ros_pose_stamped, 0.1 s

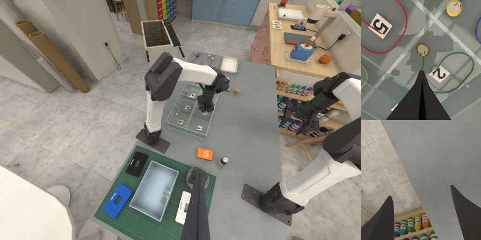R 399 -293 117, -4 3 -100, 4 100 3, 75. L 374 156 60, -2 6 -100, 59 -80 -7, 0. Camera -99 34 632, 47 26 -84, 49 -87 0
right_pose: {position: {x: 0.3989, y: -0.2934, z: 0.1170}, orientation: {x: -0.019, y: -1.000, z: -0.014, w: 0.018}}
right_gripper: {position: 0.0750}
left_pose: {position: {x: 0.3735, y: 0.1564, z: 0.0602}, orientation: {x: -0.949, y: -0.313, z: 0.001, w: 0.034}}
left_gripper: {position: 0.0000}

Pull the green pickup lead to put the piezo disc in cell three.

left_pose: {position: {x: 0.3727, y: 0.1526, z: 0.0947}, orientation: {x: -0.950, y: -0.313, z: -0.009, w: 0.008}}
